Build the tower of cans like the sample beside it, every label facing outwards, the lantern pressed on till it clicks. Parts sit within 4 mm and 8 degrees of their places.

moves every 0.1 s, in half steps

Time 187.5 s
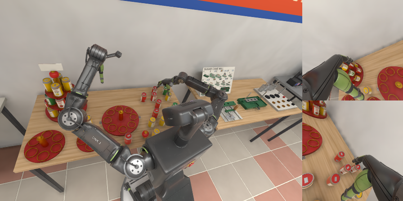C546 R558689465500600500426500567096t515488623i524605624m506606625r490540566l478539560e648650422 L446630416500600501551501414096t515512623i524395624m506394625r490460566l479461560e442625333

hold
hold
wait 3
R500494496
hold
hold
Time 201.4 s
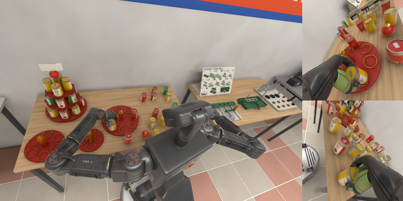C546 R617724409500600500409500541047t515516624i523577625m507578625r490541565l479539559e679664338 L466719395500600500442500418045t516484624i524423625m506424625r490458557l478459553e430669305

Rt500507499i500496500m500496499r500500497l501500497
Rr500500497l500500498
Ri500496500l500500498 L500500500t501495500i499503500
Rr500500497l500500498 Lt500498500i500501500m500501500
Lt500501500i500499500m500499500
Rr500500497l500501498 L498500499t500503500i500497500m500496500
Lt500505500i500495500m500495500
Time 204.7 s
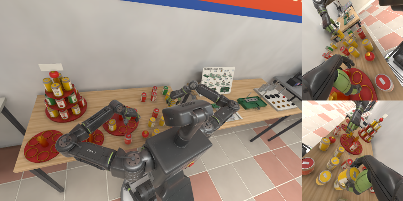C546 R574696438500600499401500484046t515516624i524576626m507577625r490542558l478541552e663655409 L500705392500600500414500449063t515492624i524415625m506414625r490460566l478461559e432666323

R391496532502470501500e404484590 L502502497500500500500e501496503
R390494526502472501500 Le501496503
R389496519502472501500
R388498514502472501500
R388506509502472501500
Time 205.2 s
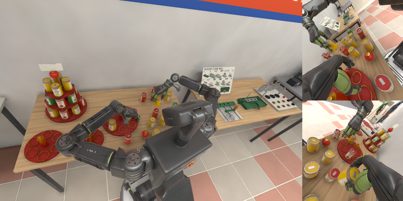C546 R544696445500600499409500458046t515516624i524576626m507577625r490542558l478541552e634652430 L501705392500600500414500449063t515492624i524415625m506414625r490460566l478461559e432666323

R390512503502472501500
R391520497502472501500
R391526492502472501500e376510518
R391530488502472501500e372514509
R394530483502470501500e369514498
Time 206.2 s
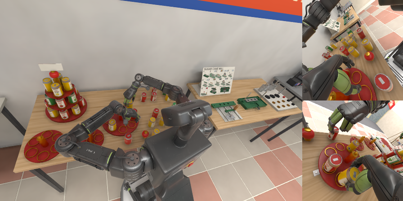C546 R492713439500600500440500420046t515516624i524576626m507577625r490542558l478541552e571661430 L500705391500600500414500449063t516492624i524415625m506414625r490460566l478461559e432666323

R492516498
R500506500
hold
hold
hold
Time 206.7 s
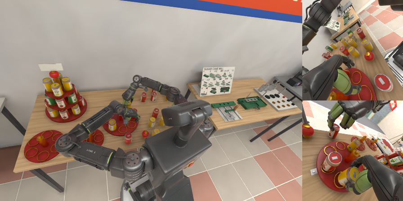C546 R490715439500600500441500419046t515516624i524576626m507577625r490542558l478541552e569662429 L500705391500600500414500449063t516492624i524415625m506414625r490460566l478461559e432666323

hold
hold
R506494497 L505498499
hold
hold
R503496499t501507500m500497500r499501499
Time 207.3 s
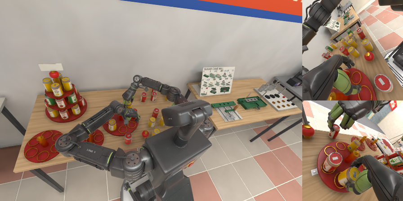C546 R491715439500600500441500419046t515516624i524576626m507577625r490542558l478541552e570662429 L501705391500600500414500449063t515492624i524415625m506414625r490460566l478461559e432666323

hold
hold
R503502499
R505506499
R505510499500502500500
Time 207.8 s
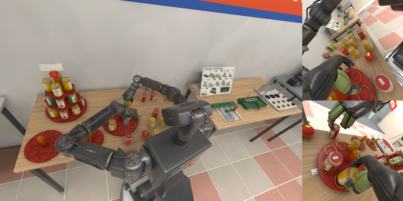C546 R491716439500600500441500419046t516516625i524576626m507577625r490542557l478541552e570663429 L501705391500600500414500449063t515492624i524415625m506414625r490460566l478461559e432666323

R504512500
R504512500
R504508498
R504504498
R503502499
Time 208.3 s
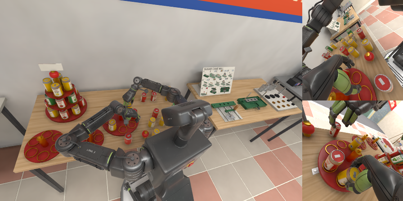C546 R491719439500600500441500419046t516516625i524576626m507577625r490542557l478541552e570665429 L501705391500600500414500449063t516492624i524415625m506414625r490460566l478461559e432666323

hold
R501498498
hold
hold
R504498498t500505499m500498499
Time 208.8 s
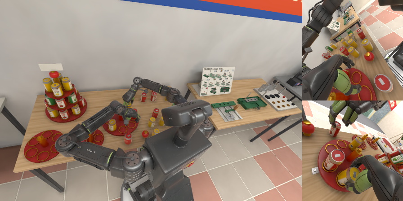C546 R491720439500600500441500419046t516516625i524576626m507577625r490542557l478541552e570665429 L501705391500600500414500449063t516492624i524415625m506414625r490460566l478461559e432666323

Rt500502500i500499500m500499500
Rt500499500i500501500m500501500
Rt500497500i500504500m500503500
Rt500495500i500506500m500506500
Rt500491500i500509500m500509500r500500503l500500502
Rt500494500m500506500r500499504l500500503
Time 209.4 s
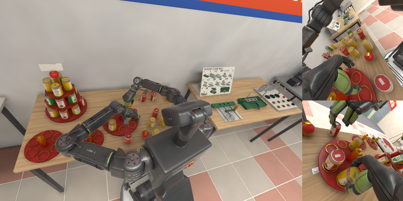C546 R491720439500600500441500419061t515509625i524584626m507585626r490542558l478541553e570665429 L501705391500600500414500449063t515492624i524415625m506414625r490460566l478461559e432666323

Ri500504500l500499504
Rr501497504l501498505
Rr500498504
R501494498l501499503
R501472498i500499500r500500502e497480501
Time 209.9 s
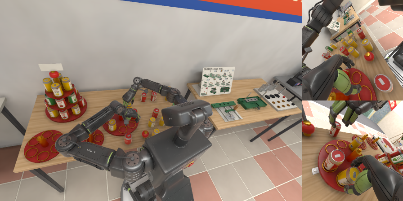C546 R491719439500600500441500419064t515507625i524586626m507586625r490539564l479539559e570665429 L501705391500600500414500449063t515492624i524415625m506414625r490460566l478461559e432666323

R505448499r500500502l500500501
R516434496500498500500r500501502
R533436491499496502500
R565454487499496502500
R594476481500494500500e599488530
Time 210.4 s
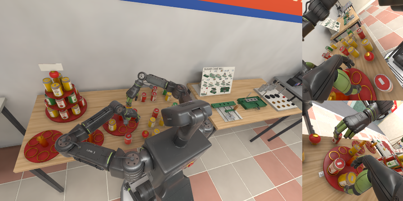C546 R501705437500600500443500418064t515507625i524586626m507586625r490540566l478539559e580658433 L501705391500600500414500449063t515492624i524415625m506414625r490460566l478461559e432666323

R610486478498492499500e611488523
R611488477498492499500
R614492476498494499500
R614494476500494500500 L503496499
R614500476500492500500 L518496506500502500500
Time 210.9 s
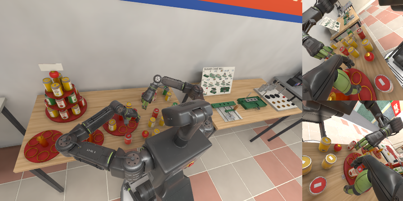C546 R531703431499600501448500414064t515507625i524586626m507586625r490540566l478539559e610656436 L501705392500600500414500449063t515492624i524415625m506414625r490460566l478461559e432666324

R612502475498492499500 L535496516
R614504476498494499500e600498475 L557496526500504500500
R614506476498494499500 L574494536
R611508477498492499500 L581494540500504500500
R612510475499492497500 L583498541502506501500
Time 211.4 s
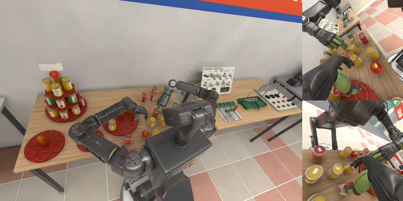C546 R561705425499600500454500411064t515507625i524586626m507586625r490540566l478539559e638657428 L519704401500600499412500452063t515492624i524415625m506414625r490460566l478461559e439666340

R609510476501492498500 L581502540502506501500e551496579
R606512476500494500500 L580504537e556494574
R585518480498494499500 L577508535501504498500
R558520483 L570510531501504498500
R531518490 L547516523502504501500
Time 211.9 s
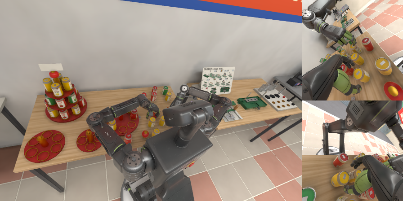C546 R583710420500600500458499409064t515507625i524586626m507586625r490540566l478539559e657658415 L539707411500600499410499456063t515492624i524415625m506414625r490460566l478461559e454666359

R512514495501498498500 L527518513
L511514504
R499500497 L504510500501500498500
hold
hold
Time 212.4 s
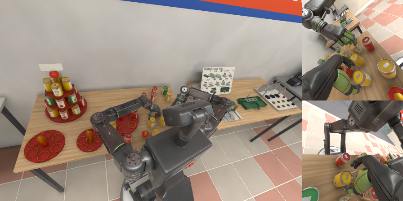C546 R584711420500600500459500409064t515507625i524586626m507586625r490540566l478539559e658658414 L542710412500600500410500456063t516492624i524415625m506414625r490460566l478461559e458669361

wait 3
R495498497 L498498496
hold
hold
R499498497
hold
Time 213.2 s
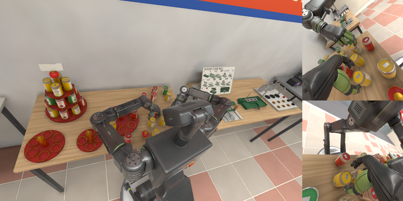C546 R584711420500600500459500409064t515507625i524586626m507586625r490540566l478539559e658658414 L542710412500600500410500456063t515492624i524415625m506414625r490460566l478461559e457669361

R499502497t500504500i500496500m500495500 L499500497t499494500i500506500m500505500
R501518498 L499516497
R504536500i500496500m500495500 L500534496t500494500m500505500
R504548500t499504500i500496500m500495500 L500546496t500495500i500505500m500505500
R503550499t499504500i500495500m500495500 L499548497t500496500i500505500m500505500
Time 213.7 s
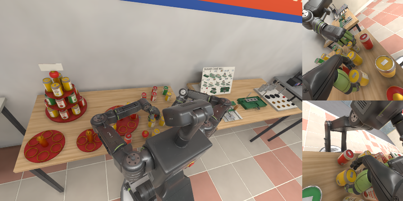C546 R584719421500600500459500409055t515511625i524581626m507581626r490540566l478539559e657660414 L542717412500600500410500457051t515486624i524421625m506420625r490460566l478461559e458672361

R499536497i500495500m500495500 L499536497t500496500i500505500m500505500
R499520497t500504500i500495500m500495500 L499522497t500501500i500505500m501500500
R499508497t500504500i500494500m499500500 Lt500498500i499501500m500501500
Rt500499500i500494500m500501500 L499502497t500493499i499502499m500503499r500500498l501500499
Rt500503499i500498499m500498499 Lt501491499i499501500r500500497l501499497
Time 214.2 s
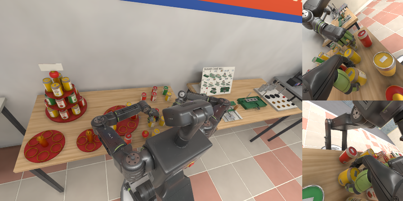C546 R584724420500600500459500409048t514513625i524574626m506578626r490540566l478539559e657661414 L542723412500600500410500456046t515485624i523425625m506423625r490460565l479461559e458676360

Rt501508499i499497499m500495499r500500497l501500498 Li500502500m500504499
Li500503500r500500497
Rt501509499m500496499r500500497l501500497 Lr500500497l500500498
Ri500496499r500500497 Lt500493500l500500498
Rr500500497l501500498 Lr500500497l500499498
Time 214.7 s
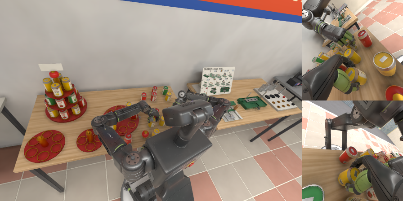C546 R584724421500600500459500409045t515515624i524574625m506575625r490540562l479539556e657661414 L542723412500600500410500456045t515484624i524425625m506423625r490460561l478460555e458676360

Rt501507500r500500497l500500498
Lr500499498l500499498
Rr500501497l500501498 L499494497
L497478498
L490460497500498500500t500493499r500499499e491474499
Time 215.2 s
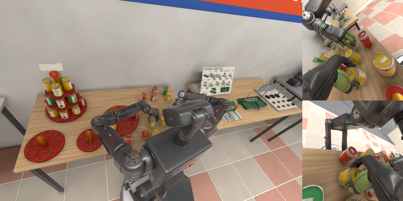C546 R584724420500600500459500409045t515515625i524574625m506575625r490541559l479540553e657661414 L542720412500600500410500456045t515484625i524425625m506423625r490459559l478459553e458675360

Rr500501499l500501499 L469454494500492500500e474470485
L444456488500486500500e460472470
L423464485500482500500e450480455
L410470484500480500500e444480442
L404478481500482500500
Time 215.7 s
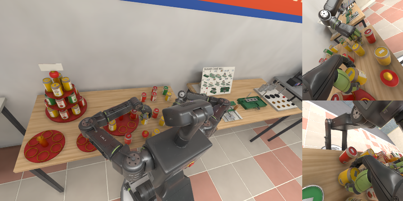C546 R584724420500600500459500409045t515515625i524574625m506575625r490542558l478541553e657661414 L523711409500600500417500444045t515484624i524425625m506423625r490458558l478459553e447668350

L403480480500482500500
L408488483500482500500
L418496485500482500500
L444510488500486500500
L470522492499492502500
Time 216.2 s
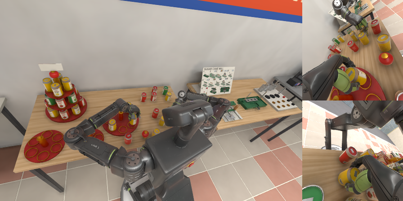C546 R584724420500600500459500409045t515515625i524574625m506575625r490542558l478541553e657661414 L503711406500600500427500432045t515484624i524425625m506423625r490458558l478459553e436668333

R500498500t500508499i500497500r499501499 L489522496
L497512498
L498504499
L499500497
hold
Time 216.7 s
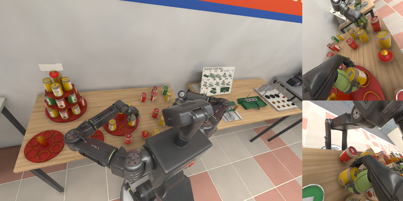C546 R584724421500600500459500409045t515515624i524575625m507576625r489542557l478541553e657661414 L502714406500600500427500432045t515484624i524425625m506423625r490458558l478459553e436669332

hold
L499502497500498500500
L498506496
L498510496501498498500
L499510497
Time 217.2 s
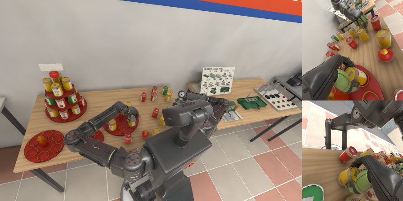C546 R584724421500600500459500409045t515515624i524575625m507576625r489542557l478541553e657661414 L502716405500600500428500431045t515484624i524425625m506423625r490458558l478459553e436670332

L499510497
L498508499
L499506497
L499504497
hold
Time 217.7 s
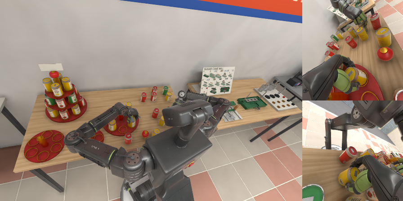C546 R584724421500600500459500409045t515515624i524575625m507576625r489542557l478541553e657661414 L502718405500600500428500431045t515484624i524425625m506423625r490458558l478459553e436672331

hold
L499498497
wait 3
R499472497500502500500 L499500497t500497500i500501500m500502500
R497444498500504500500 Lt500501500i500501500m500501500
R488416497500516500500 L499498497t500502500i500498500m500498500
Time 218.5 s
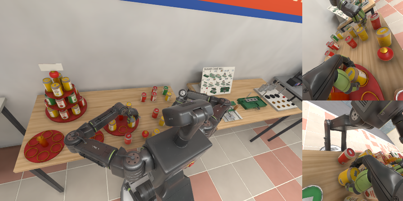C546 R584719421500600500458500409045t515515624i524575625m507576625r489542557l478541553e658660414 L502718406500600500428500431046t515484624i524424625m506423625r490458558l478459553e436672331

R479398497500528500500 L499496497t500504500i500496500m500496500
R469396498500534500500e505476496 L499484497t500508500i500489500m500491500r500500502l500500502e500502500
R459410499500534500500e493478508 L499466497i500491500r500501504e496476502
R436440502500532500500e474486524 L499448495500502500500t500504500m500495500l501502503e495464504
R412466504499534502500e456492539 L497438489500506500500r500500504l501502503
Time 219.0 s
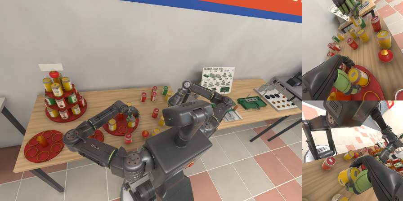C546 R574697421500600500434501425045t515515624i524575625m507576625r489542557l478541553e656655415 L502712405500600500428500431063t515492624i524414625m507414625r490459561l478459555e435668332

R395482506499536502500e443492546 L497450473500514500500l500500503
R389486505500536500500 L496466456500520500500r500500502l500500503
R390488503500536500500 L494482431500522500500r500500502
R390488503500536500500 L492490419500524500500l501501502
R390488503502536501500 L493498413500526500500
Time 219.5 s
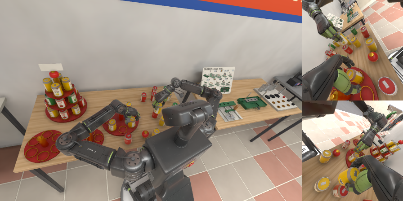C546 R546693423501600499413500451045t515515624i524574625m507576625r489542557l478541553e639653428 L501704392500600500417500445063t515492624i524414625m507414625r490459565l479461559e432665323

R388488506502536501500e417480535 L494504415500526500500r500501501
R389488507502536501500e411474529 L494510423498524499500
R389488507502536501500e405472524 L495516432498522499500
R390488506502536501500e402472517 L497518454498514499500
R390488506501536503500e402472510 L499516474498508499500
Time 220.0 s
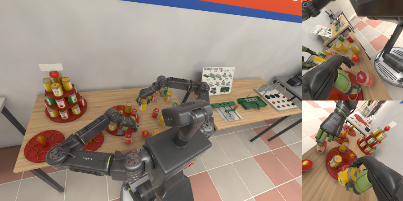C546 R516691425501600500402501482045t515515624i524575625m507576625r489542557l478541553e614646435 L499708373500600500407500463063t515492624i524414625m507414625r490460566l479461559e429666309

R389488507501536503500e399474503 L501514487500504500500
R391488508502536501500e398476496 L502510492500502500500
R392488507502536501500e391474488
R394492508502536501500e394478480 L501500498
R396498507502536501500e393486473
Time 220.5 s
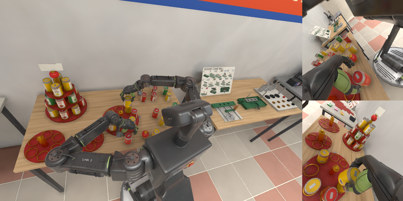C546 R489689426501600499401501511045t515515624i524574625m507576625r489542557l478541553e586639433 L499710372500600500406500465063t515492624i524414625m507414625r490460566l479461559e429667307

R401514507502536501500e396498467
R413542507502536501500e406512466
R424568507502536501500
R433582507502536501500
R439584506503534499500
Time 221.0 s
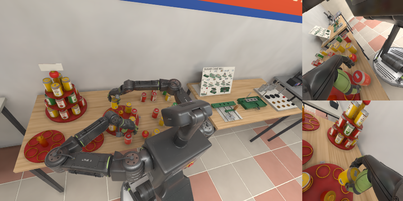C546 R462701428500600499411501546045t515515624i524575625m507576625r489542557l478541553e561644424 L499710372500600500407500464063t515492624i524414625m507414625r490460566l479461559e429667307

R454572503503528499500e438560464
R473556503502520501500e459560476
R491538504502512501500e478544487
R499520502e490528494
R502506501
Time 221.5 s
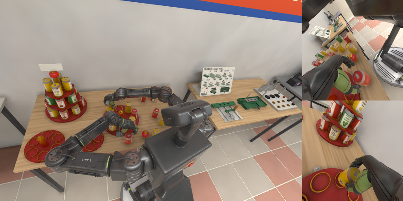C546 R455715428500600500420500560045t515515624i524575625m507576625r489542557l478541553e552656418 L499710372500600500407500464063t515492624i524414625m507414625r490460566l479461559e429667307

hold
hold
hold
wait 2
R504496500 L504498500
R506496501 L506498501
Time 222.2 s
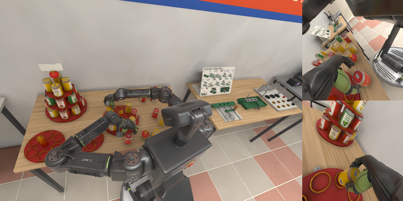C546 R455715429500600500419500559045t515515624i524575625m507576625r489542557l478541553e552656418 L499710372500600500407500464063t515492624i524414625m507414625r490460566l479461559e429667307

hold
hold
hold
R503502499 L501518498t500495500i500505500m500505500
R503508499e499518497 L501538498
R504512498500498500500e498524499 L501550498i500505500m500505500
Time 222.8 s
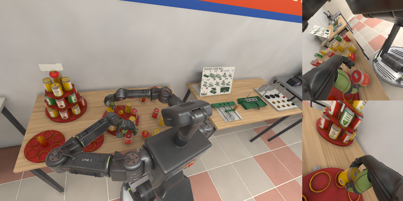C546 R455717429500600500419500559045t515515624i524575625m507576625r489542557l478541553e552658419 L499714372500600500407500465057t515489624i524418625m506417625r490460566l479461559e430669307

R504512500e498524499 L502548501t500496500i500505500m500505500
R504512500e497522498 L503536499t500496500i500505500m500505500
R504508500e497520498 L503520499t500496500i500505500m500505500
R504508500e501518498 L503508499t500501500i500505500m500505500
R503504499e499514497 Li500502500m500501500
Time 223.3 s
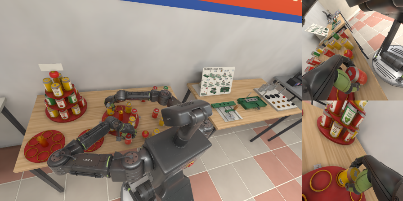C546 R455720429500600500419500559045t515515624i524575625m507576625r489542557l478541553e552663419 L499723372500600500407500464048t515486625i524424625m506423626r490460566l479461559e430672307

Re499508497 Lt500495500m500502500
Lt501490499i499501500m500502499r500500497l500500498
hold
Lt501491499i500504499m500504499r500500497l501500497
R504500500t499505500i499497500 Lr500500497l501500497
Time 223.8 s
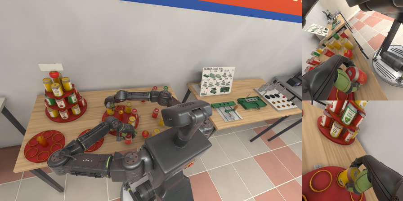C546 R455720429500600500419500559045t515515624i524574625m507576625r489542557l478541553e552664419 L499723372500600500407500464046t515484624i523424626m506423625r490460563l479461558e430672307

Rt500502500i500499500m500499500 Lr500500497
Rt500499500i500501500m500501500 Lr500500497l500500498
Rt500497500i500503500m500503500
Rt500495500i500505500m500505500 Li499503500r500499498l500499498
Rt500491500i500512500m500510500r500498503l500498502 L503498499
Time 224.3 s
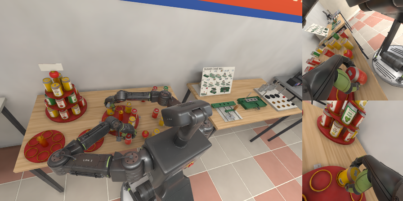C546 R455721429500600500419500559051t515512625i524577626m507579625r489542557l478541553e553664419 L499723372500600500407500464044t515484624i524425625m507425625r491460560l479461554e430672307

Rt500495500i500509500m500507500r501497504l500499504
Rr500499507 Lt500493499r499499499l500499499
Rr500500505l501500503
Rt500501500
R501492498r500500502l500500502 Lr500499499
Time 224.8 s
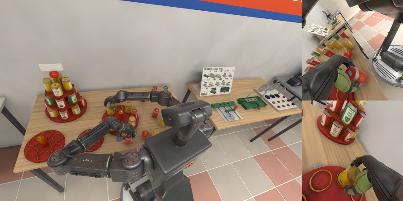C546 R455721429500600500419500559064t515507625i524586626m507586625r490540564l479540557e553664419 L499723372500600500407500464044t515484624i524425625m506425625r490459558l479459553e430672307

R501474498l500500502
R504452500 L503494499
R511436504 L501478503500498500500
R521434512500502500500i499499500l501499501 L499460509500494500500
R542450531 L494440526500484500500
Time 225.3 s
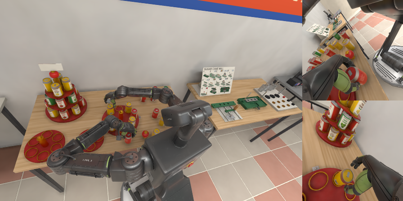C546 R457709430500600500419500559063t515508625i524586626m507586625r490540566l478540559e555659421 L498719373500600500407500463044t515484624i524425625m506424625r490458557l479459552e430671307

R563472551500502500500 L488428541499472502500
R578486564500504500500e570490543 L482424554501466503500e497466521
R584488567e575490539 L480426558502466501500e499464525
R585488565500504500500e575496534 L479428560500468500500e501466531
R585492565e575500530 L477430559500468500500e503468534
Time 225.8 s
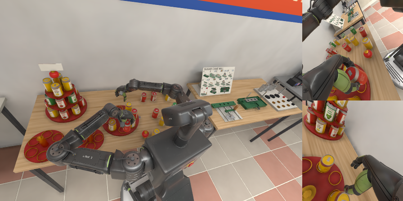C546 R474704445500600501421500561063t515508625i523586626m507586625r490540566l479539560e573656431 L494702385500600500420500440044t515484624i524425625m506424625r490458557l479459552e430663313

R584494567498504499500e574500524 L477438563500466500500e506470538
R584494567498504499500e572502519 L476446569501466503500
R584496567500504500500e570502515 L473458574501466503500
R585498568 L470470580502466501500
R585498568500504500500 L468482583500466500500
